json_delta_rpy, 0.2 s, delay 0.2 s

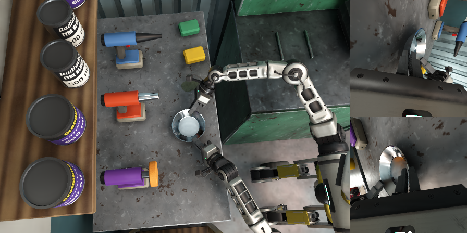R 577 -405 49, 50 46 -73, -11 -80 -59, 5. L 572 -263 48, 49 -72 -49, 12 -50 86, 6. Camera 670 -53 1139, -2 -29 -96, -100 8 -1

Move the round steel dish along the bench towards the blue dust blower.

{"right": {"position": {"x": 0.0, "y": -6.0, "z": -8.7}, "grip": 0.00}, "left": {"position": {"x": 0.0, "y": -5.0, "z": -9.3}, "grip": 0.00}}
